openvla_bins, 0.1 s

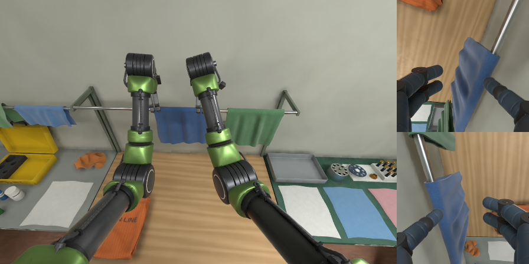R 18 -115 746, 1 60 80, -12 80 -59, 53, tips 0 -36 146, 12 34 147, -12 34 147. L -182 -122 754, 1 59 80, -17 -79 59, 53, tips 0 36 145, 12 -34 146, -12 -34 146. Base. Head 3 42. Camera 1854, 0 -74 -67

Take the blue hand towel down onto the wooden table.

129 124 134 126 128 127 113 128 128 128 128 129 128 128 128 128 129 124 135 126 128 128 112 128 128 128 128 128 128 128 128 128 128 128 128 128 128
